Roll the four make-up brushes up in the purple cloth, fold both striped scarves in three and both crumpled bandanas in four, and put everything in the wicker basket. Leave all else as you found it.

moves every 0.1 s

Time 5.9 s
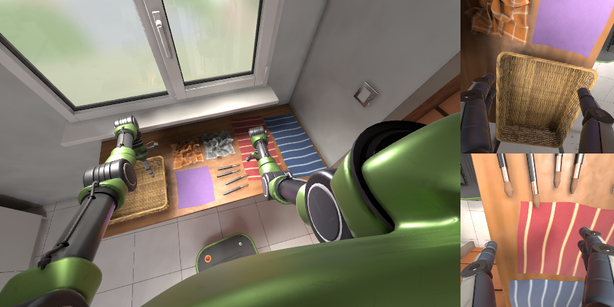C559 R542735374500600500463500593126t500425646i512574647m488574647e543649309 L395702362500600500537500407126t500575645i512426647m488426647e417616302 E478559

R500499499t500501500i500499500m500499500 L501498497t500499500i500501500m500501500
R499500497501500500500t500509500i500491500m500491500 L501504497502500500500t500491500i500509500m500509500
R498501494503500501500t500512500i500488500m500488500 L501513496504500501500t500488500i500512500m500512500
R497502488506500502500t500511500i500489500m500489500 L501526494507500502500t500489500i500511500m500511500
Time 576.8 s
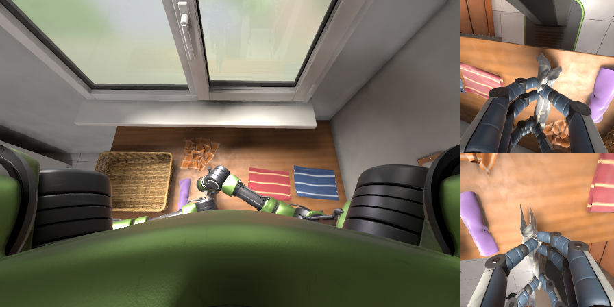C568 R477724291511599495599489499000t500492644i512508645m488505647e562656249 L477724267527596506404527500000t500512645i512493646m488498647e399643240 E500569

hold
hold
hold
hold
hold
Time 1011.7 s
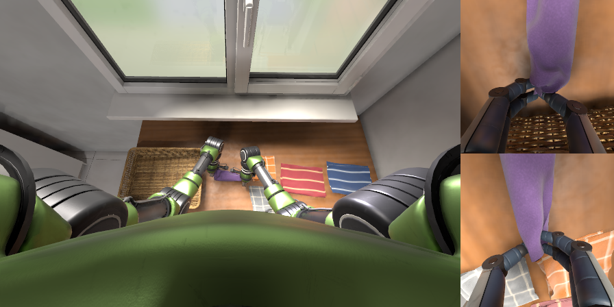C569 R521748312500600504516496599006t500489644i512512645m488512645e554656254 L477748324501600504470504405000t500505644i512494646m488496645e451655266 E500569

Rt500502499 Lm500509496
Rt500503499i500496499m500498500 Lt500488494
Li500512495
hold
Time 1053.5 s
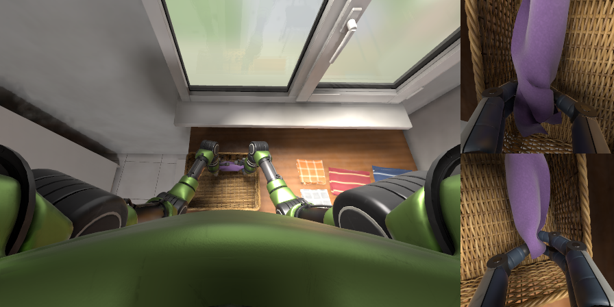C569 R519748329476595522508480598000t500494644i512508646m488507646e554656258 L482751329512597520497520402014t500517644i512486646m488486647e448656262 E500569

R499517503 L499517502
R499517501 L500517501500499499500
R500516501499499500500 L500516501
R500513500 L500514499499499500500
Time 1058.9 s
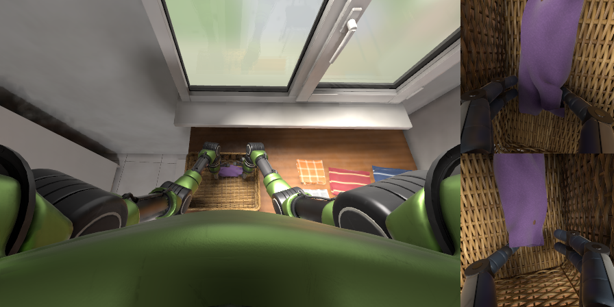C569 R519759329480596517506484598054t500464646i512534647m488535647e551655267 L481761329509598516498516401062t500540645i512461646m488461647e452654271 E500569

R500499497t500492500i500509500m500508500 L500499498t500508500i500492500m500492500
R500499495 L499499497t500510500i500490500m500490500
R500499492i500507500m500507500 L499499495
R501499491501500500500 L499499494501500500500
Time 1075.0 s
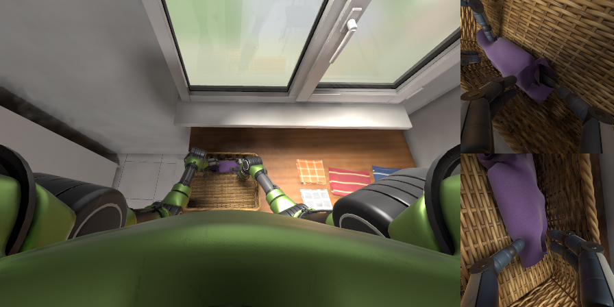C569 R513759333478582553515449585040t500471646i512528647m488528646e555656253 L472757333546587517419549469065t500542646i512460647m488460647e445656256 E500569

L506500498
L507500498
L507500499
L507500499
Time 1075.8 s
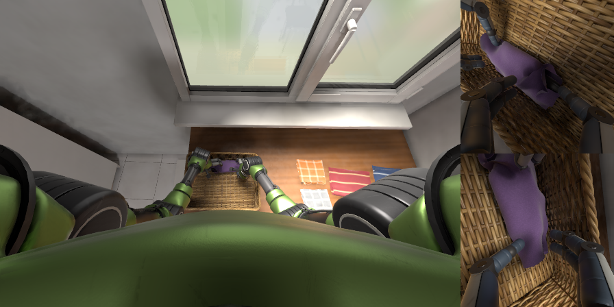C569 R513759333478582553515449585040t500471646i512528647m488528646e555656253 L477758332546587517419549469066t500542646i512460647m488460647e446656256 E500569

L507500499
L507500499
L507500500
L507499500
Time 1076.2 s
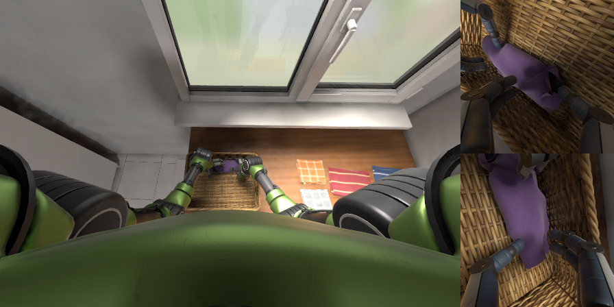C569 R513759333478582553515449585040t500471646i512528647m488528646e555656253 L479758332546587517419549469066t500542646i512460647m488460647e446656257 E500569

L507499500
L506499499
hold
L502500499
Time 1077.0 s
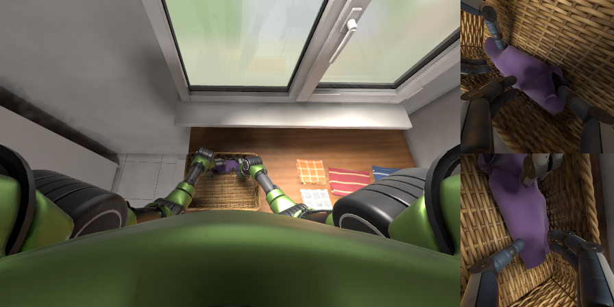C569 R513759333478582553515449585040t500471646i512528647m488528646e555656253 L481758332546587517419549469066t500542646i512460647m488460647e446656258 E500569

hold
L499499499500501501500
L498499499500502502500
L496500498500504504500
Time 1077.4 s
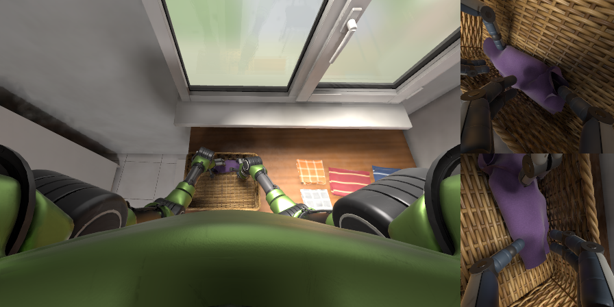C569 R513759333478582553515449585040t500471646i512528647m488528646e555656253 L481758332545588516418548470066t500542646i512460647m488460647e446656258 E500569

L495500497499505506500
L494501497499505508500
L495501497499506509500
L495501496498506510500
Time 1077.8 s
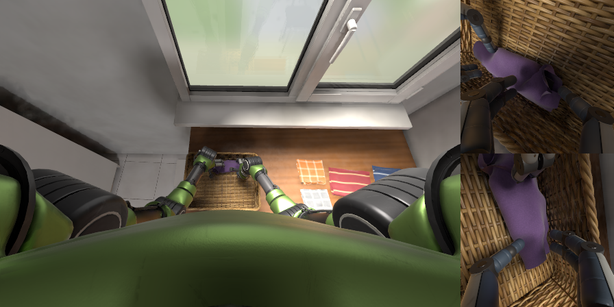C569 R513759333478582553515449585040t500471646i512528647m488528646e555656253 L479758332539591513413541475066t500542646i512460647m488460647e447656259 E500569

L496501495497506512500
L497501495497506513500
L498501496497506513500
L499501497497505511500
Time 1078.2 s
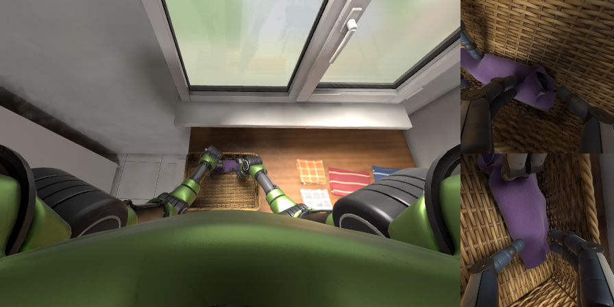C569 R513759333478582553515449585040t500471646i512528647m488528646e555656253 L477759330525597507405526481066t500542646i512460647m488460647e449656262 E500569

L499500497498503508500
L500500498499502505500
hold
hold
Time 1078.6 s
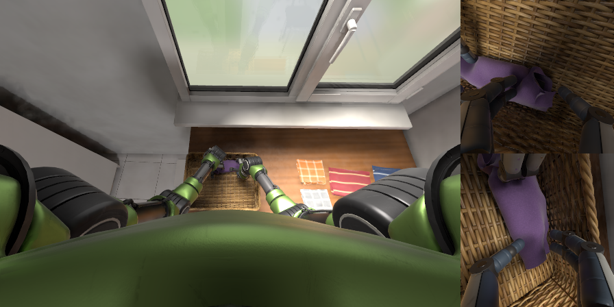C569 R512759333478582553515449585040t500471646i512528647m488528646e555656252 L477759330519598505404520483066t500542646i512460647m488460647e450656264 E500569

hold
L498500499t500497500i500503500m500503500
L497500499500500499500t500488500i500512500m500512500
L495500498t500488500
L494500498500500498500t500488500i500512500m500512500
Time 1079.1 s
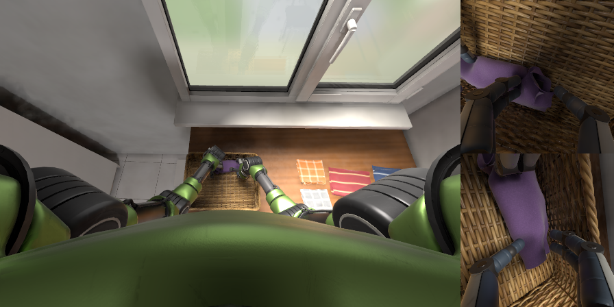C569 R512759333478582553515449585040t500471646i512528647m488528646e555656252 L476759329520598505404520483048t500533646i512468647m488468647e450656264 E500569

L492499498500500498500t500488500i500512500m500512500
L491499498500500498500t500497499i500503499m500504499
L491499498500500498500t500497500i500503500m500504500
L492500498501500497500t500498499i500502499m500502499
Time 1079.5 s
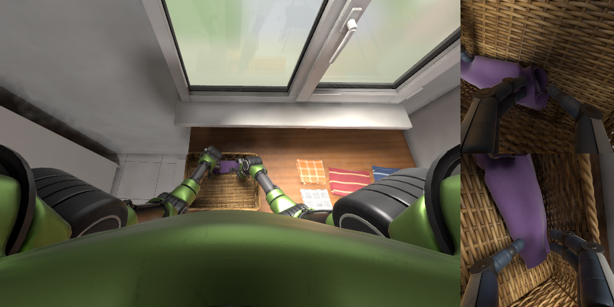C569 R513759333478582553515449585040t500471646i512528647m488528646e555656253 L474759329522597505404523483032t500525645i512476647m488476647e449656262 E500569

L492500499501500497500t500494499i500505499m500505499
L492500499501500497500t500500501i500501500m500501500
L492500499501500497500t500498500i500502500m500503500
L492500498501500497500t500499501m500501501
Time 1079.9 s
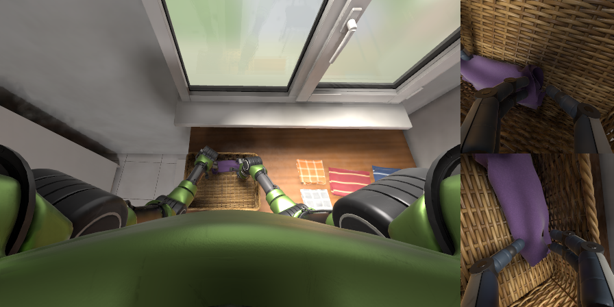C569 R512759333478582553515449585040t500471646i512528647m488528646e555656253 L471759329526596506405527483027t500523645i512479646m488479647e447656260 E500569

L493499498t500497499i500502500m500503499
L493499498501499498500t500499500i500501500m500501499
L495499499
L496500499501500498500
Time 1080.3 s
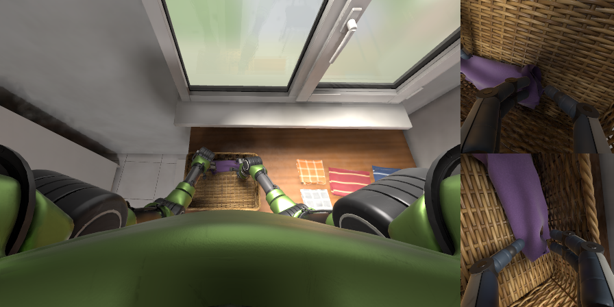C569 R513759333478582553515449585040t500471646i512528647m488528646e555656253 L469759329528596507406529483024t500521645i512480646m488480646e446656258 E500569

L498500499500500499500m500500501
hold
hold
hold
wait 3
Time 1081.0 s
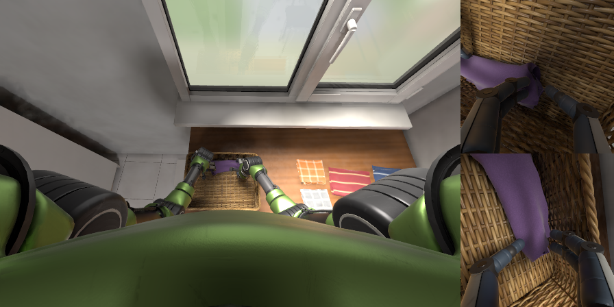C569 R513759333478582553515449585040t500471646i512528647m488528646e555656253 L468759329529595506406530483024t500521645i512480646m488479647e446656257 E500569

R500499497t500498500i500502500m500502501 L499499502t500509500i500491500m500492499
R501499494499500500500 L498498505501499500500t500510500i500490500m500491499
R501497491499499499500m500502500 L497496509501497501500
R501495489498499498500 L497495510501496501500m500496500
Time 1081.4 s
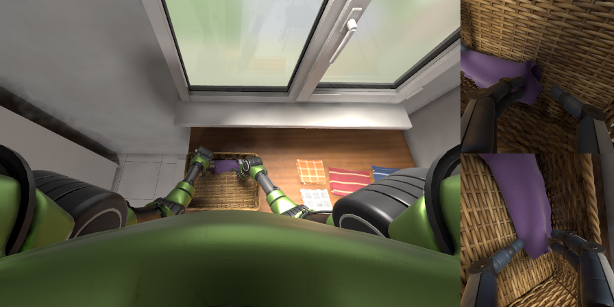C569 R513758332478583552514450586043t500469646i512530647m488529647e556656251 L467759331529595508406530481042t500530645i512471646m488471646e446656258 E500569

R501493490498500498500 L498493507500492502500
R502491492497500497500 L499491503500489502500
R503488493496500497500 L501488499499486502500
R504485495495500497500 L501487497499485502500
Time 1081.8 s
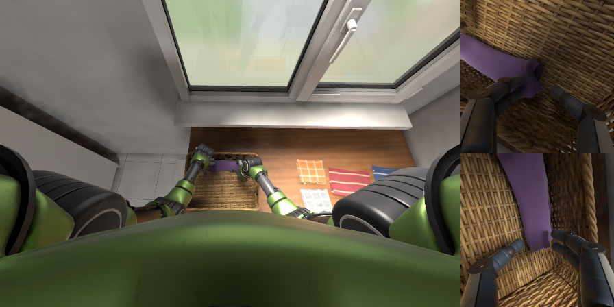C569 R513755329480585548512453587044t500469646i512530647m488530647e557656249 L467755332525596511409528469043t500531645i512470646m488470647e446656259 E500569

R505483496495500497500 L501485496499484502500
R506482496495500496500 L502485495499484502500
R506482496495500496500 L502484495499484502500
R506482496495501496500 L502485496499484502500
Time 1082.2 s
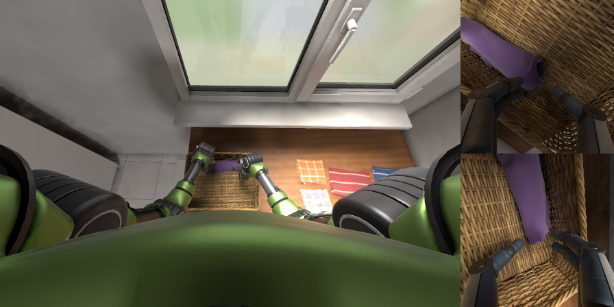C569 R516749328484589543511458590044t500469646i512530647m488530647e557656248 L468750331520597514416525452043t500531645i512470646m488470647e446656257 E500569

R506483496495501497500 L502485496499484502500
R506485496495501497500 L502486496499483501500
R506486496495501497500 L503487495500482501500
R505487495496502497500 L504487495500481500500
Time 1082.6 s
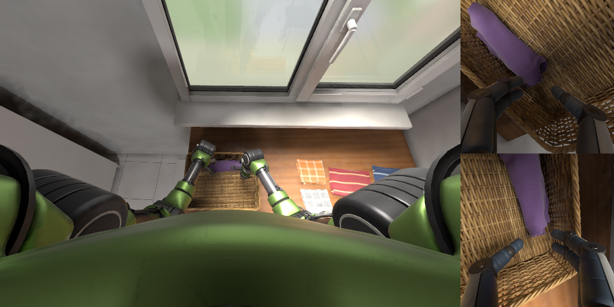C569 R518744326488592538510463592044t500469646i512530647m488530647e558656247 L468746330516597518427523435043t500531645i512470646m488470647e446656256 E500569

R505487495496502497500 L505487495500481500500
R505488494496502497500 L505487496500481500500
R505488495496502497500 L506488496500480500500
R505489495495502497500 L507488496500480500500
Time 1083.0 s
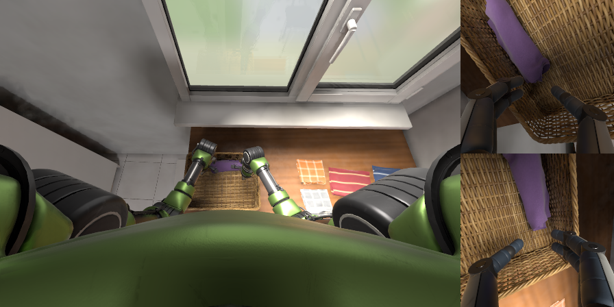C569 R520740325492594534512467594044t500469646i512530647m488530647e558656246 L470742329511597521444523420043t500531645i512470646m488470647e445656254 E500569

R505489495495502496500 L507488495500480500500
R505489495496502497500 L508488495500481500500
R506489494496502497500 L508489495500481500500
R506490494496502497500 L509489495500481500500
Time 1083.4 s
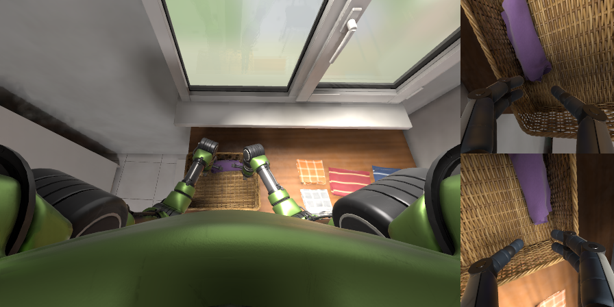C569 R521737323496596529513472595044t500469646i512530647m488530647e558656246 L473738327506597523464523410043t500531645i512470646m488470647e445656253 E500569

R506491494496502497500 L509489495500482500500
R505492495496502497500 L509490496500483500500
R504493496496502498500 L507492497500486499500
R503495497 L506494497500489499500
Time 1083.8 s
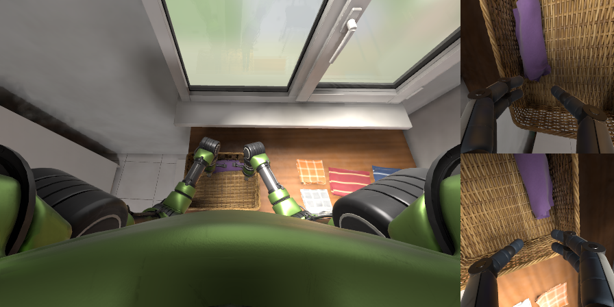C569 R523734321499597524514476596044t500469646i512530647m488530647e557656247 L475735326501597524482523404043t500531645i512470646m488470647e445656253 E500569

L503496498
R500498498500500499500
R500499498500500499500 L500499499500499500500
hold
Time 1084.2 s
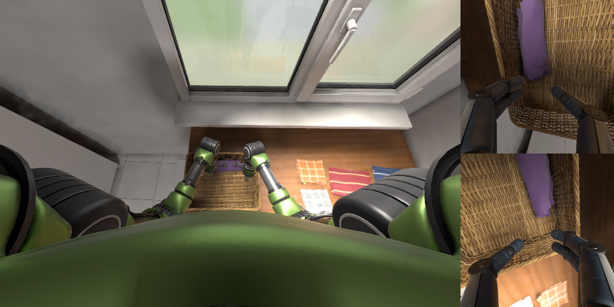C569 R523734321500597524514476596044t500469646i512530647m488530647e558656247 L476734326501597524486524404043t500531645i512470646m488470647e444656253 E500569

hold
hold
B500499500
B500495500
B500489500
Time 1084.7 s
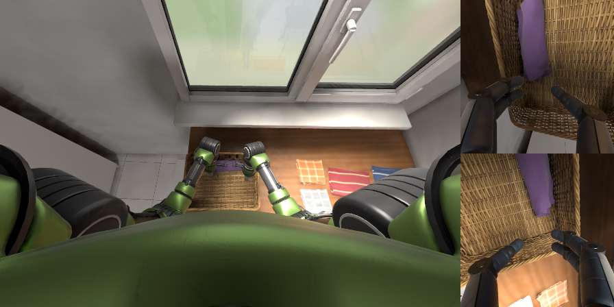C569 R524734321501597524514476596044t500469646i512530647m488530647e558656247 L476734326501597524486524404043t500531645i512470646m488470647e445656253 E500569

B500483500
B500478500
B500473500
B500468500
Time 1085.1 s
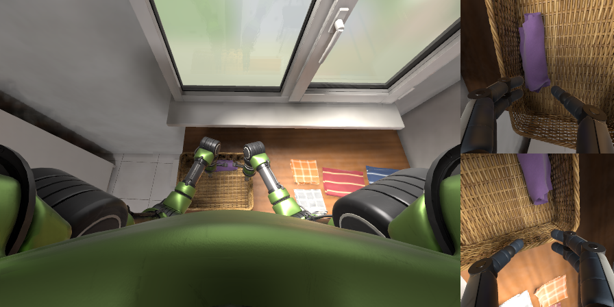C569 R524734321501597524514476596044t500469646i512530647m488530647e556656247 L476734326501597524486524404043t500531645i512470646m488470647e443656253 E500569

B500463500
B500458500
B501454500
B501450500
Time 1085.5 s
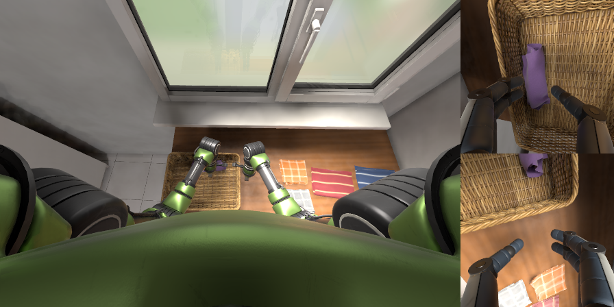C569 R524734321501597524514476596044t500469646i512530647m488530647e558656247 L476734326501597524486524404043t500531645i512470646m488470647e445656253 E500569

B500446500
B500443500
B500440501
B500437501
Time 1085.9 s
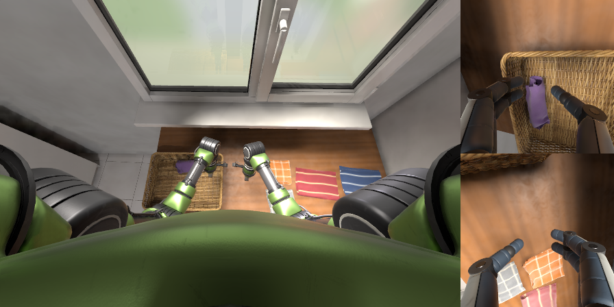C569 R524734321501597524514476596044t500469646i512530647m488530647e554656247 L476734326501597524486524404043t500531645i512470646m488470647e441656253 E500569

B500435500
B501433500
B501432500
B500431500
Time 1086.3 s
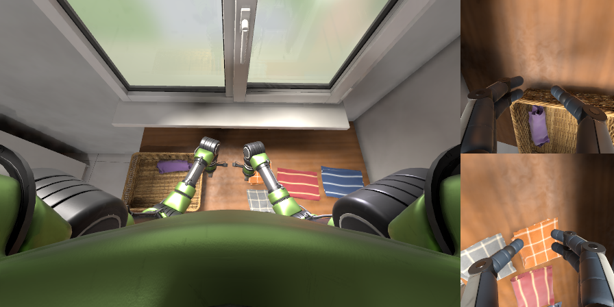C569 R524734321501597524514476596044t500469646i512530647m488530647e554656247 L476734326500597524486523404043t500531645i512470646m488470647e441656253 E500569

B500431500
B501431500
L500499498 B501432500
B500433500
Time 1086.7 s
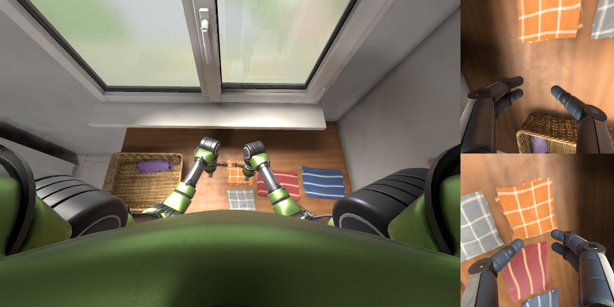C569 R523734321500597524514476596044t500469646i512530647m488530647e557656247 L476734326500597524486524404043t500531645i512470646m488470647e444656253 E500569

B500435500
B500436500
B500438500
B500441500
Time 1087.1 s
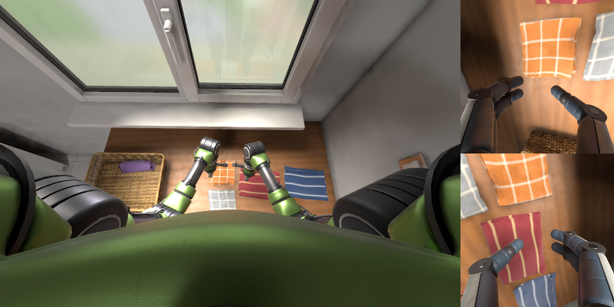C569 R523734321500597524514476596044t500469646i512530647m488530647e554656247 L476734326500597524486523404043t500531645i512470646m488470647e441656253 E500569

B501445500
B501448500
B500452501
B500456501
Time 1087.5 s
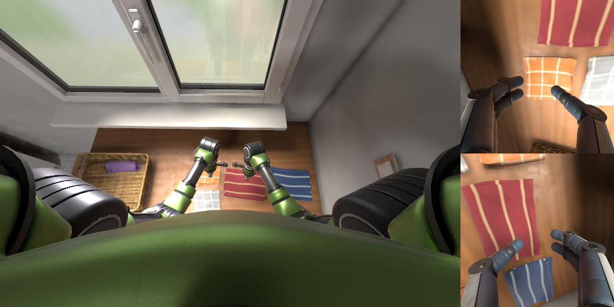C569 R523734321500597524514477596044t500469646i512530647m488530647e557656247 L475734326500597524486523404043t500531645i512470646m488470647e444656252 E500569

B500461500
B500466500
B500471500
B500476500
